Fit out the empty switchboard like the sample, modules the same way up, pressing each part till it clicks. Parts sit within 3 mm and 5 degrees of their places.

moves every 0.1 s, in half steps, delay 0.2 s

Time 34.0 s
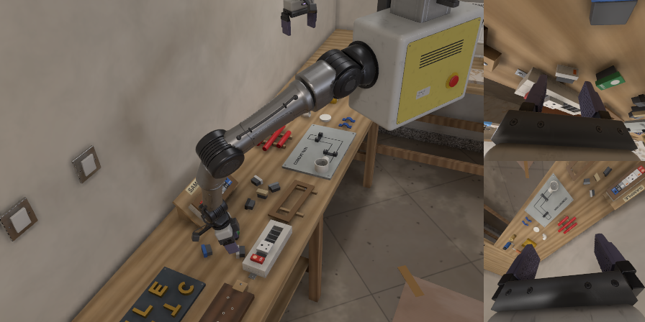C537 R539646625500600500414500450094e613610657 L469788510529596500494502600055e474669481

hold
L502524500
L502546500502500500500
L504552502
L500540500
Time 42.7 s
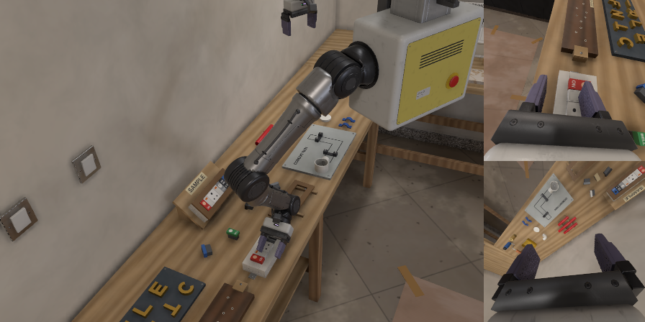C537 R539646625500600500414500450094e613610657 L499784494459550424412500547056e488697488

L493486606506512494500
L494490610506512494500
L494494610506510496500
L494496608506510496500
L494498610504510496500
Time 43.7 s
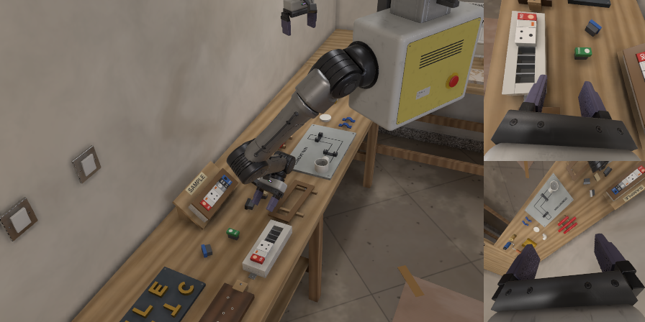C537 R539646626500600500414500450094e613610657 L495779549451561438422501563056e488703515

L494504608506510496500e518504583
L494506608506510496500
L494508610506510496500
L494510608506510496500
L495512606506510496500
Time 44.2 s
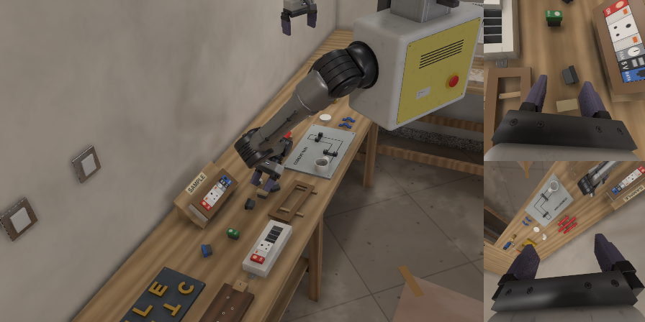C537 R539646626500600500414500450094e613610657 L493780577449566445428501569056e493706536

L495514596508512496500
L494516582508512496500
L495520562506510496500
L496520546504508496500
L499514524504506498500
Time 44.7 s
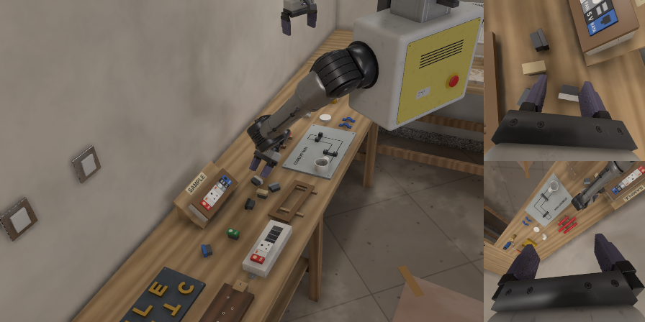C537 R539646626500600500414500450094e613610657 L492784602447571453435501576056e504705556

L500506508
hold
hold
hold
hold
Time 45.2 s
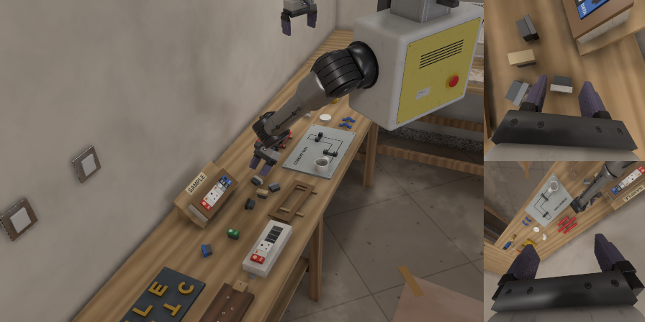C537 R539646625500600500414500450094e613610657 L492786607446572457437500578056e508705561

L502524498
L502548498
L504552498
L502538500
L498520502
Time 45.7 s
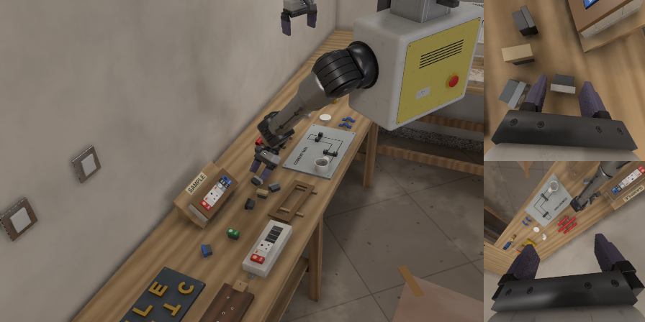C537 R539646625500600500414500450094e613610657 L492793607446572456437500578056e512707563

hold
hold
L500500500500500500477
L500500500
hold
hold
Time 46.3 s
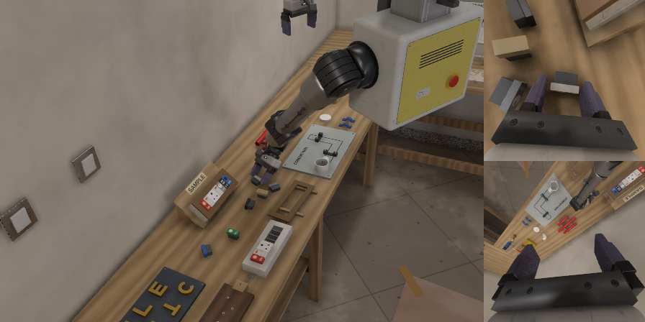C537 R539646625500600500414500450094e613610657 L492797607446572456437500578056e519708567

hold
hold
hold
hold
L502480492496506496500
L501462484492514490500
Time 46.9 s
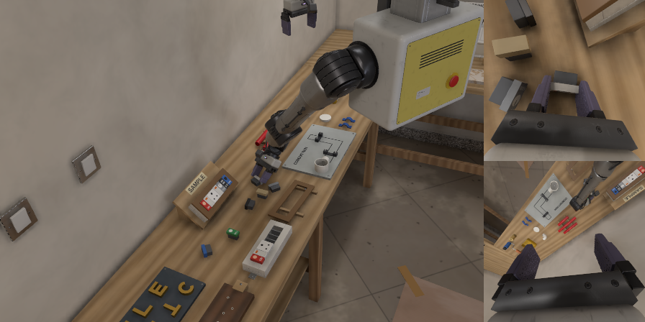C537 R539646626500600500414500450094e613610657 L492797607446572456437500578043e519708567

L499460474487522485500
L501470472483526481500
L504476470483528479500e448486467
L504478470483528479500
L502480466483528479500
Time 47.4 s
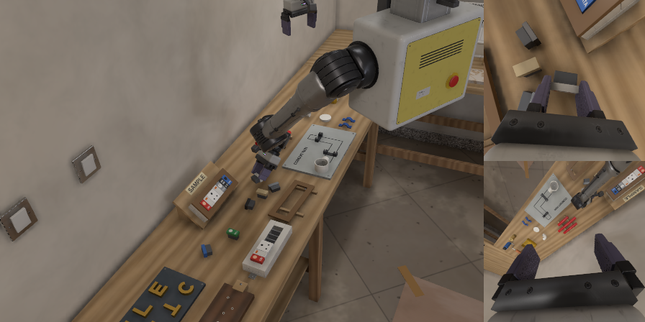C537 R539646625500600500414500450094e613610657 L493789602448574458452515586043e506706557

L504482464483528479500
L504484460483528481500
L504484458483526481500
L504486456481526481500
L504486454483528479500
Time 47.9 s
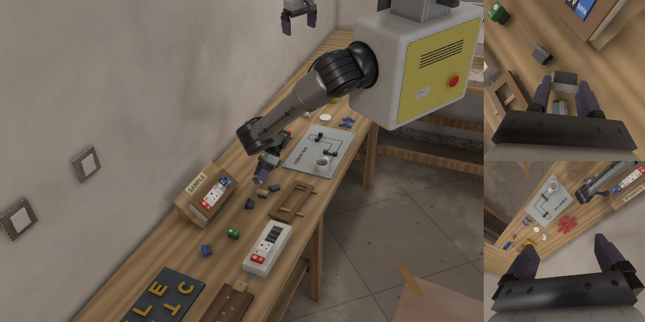C537 R539646626500600500414500450094e613610657 L494784592451577460480534592043e495702548

L506486454483528479500
L505488450483528479500
L505490450483528481500
L505490448483528481500
L505490448483526479500
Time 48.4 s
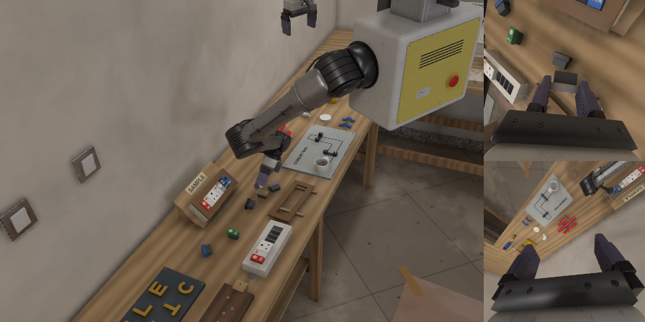C537 R539646626500600500414500450094e613610657 L495780580455580460511549586043e486698539

L505492446483526479500
L503494446483528481500
L505494444483528481500
L507494444483528479500
L505494444483528479500
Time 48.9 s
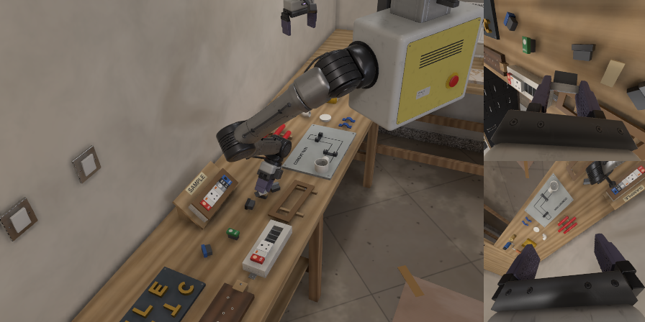C537 R539646625500600500414500450094e613610657 L496778566459581459541557571043e480693529

L505496446483528481500
L505496446483528481500
L505498446483528479500
L503498446483526479500
L505498448483526479500
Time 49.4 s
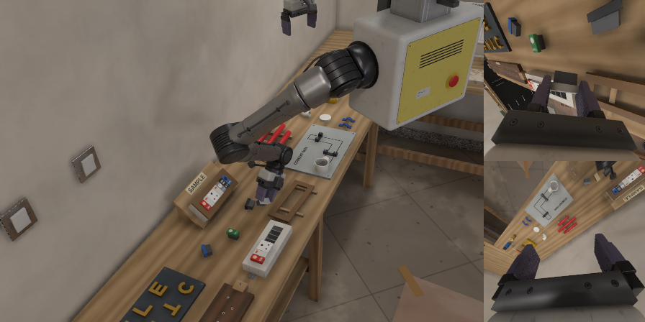C537 R539646626500600500414500450094e613610657 L498777551463582456567556548043e476689521

L507500448483528481500
L505500448483528481500
L503500450483528479500
L504502454483528479500
L504502456483528481500
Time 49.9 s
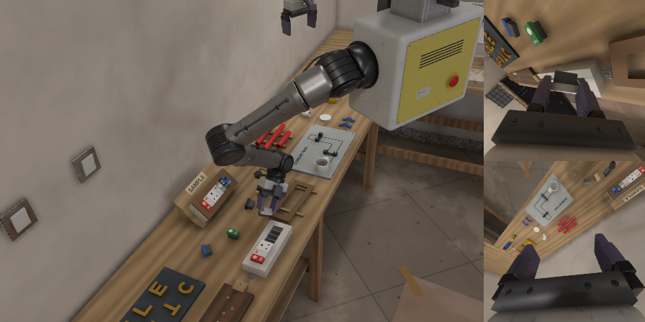C537 R539646625500600500414500450094e613610657 L499777537467581452586547521043e474685515

L506502458483528481500
L504502460483526481500
L502504462483526479500
L502504464483528479500
L502506468483528479500e496494504
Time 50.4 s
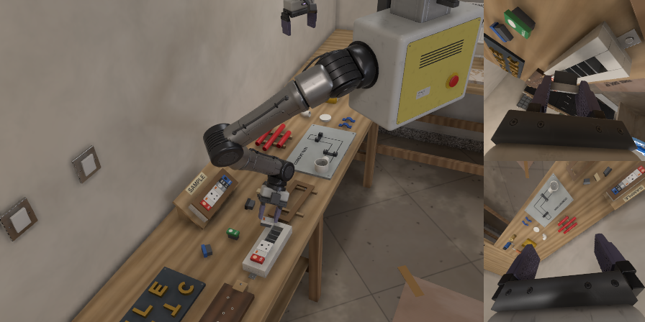C537 R539646626500600500414500450094e613610657 L500777526469579448595532491043e472683511

L502506470483528481500
L503506474483528481500
L503506476483528481500
L503512480487524483500
L501516484489518487500
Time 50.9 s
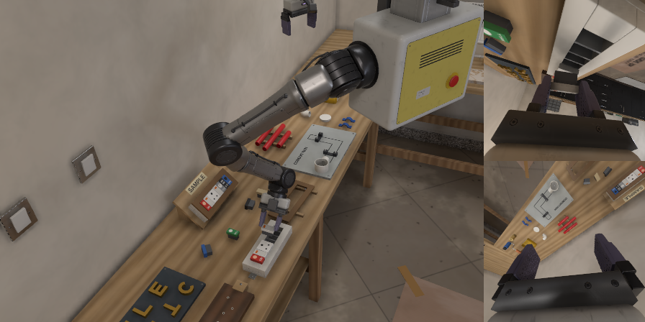C537 R539646626500600500414500450094e613610657 L501779518469577444593510464043e472682511

L501512490494510492500
hold
hold
hold
L500508502500500498500
L498516502
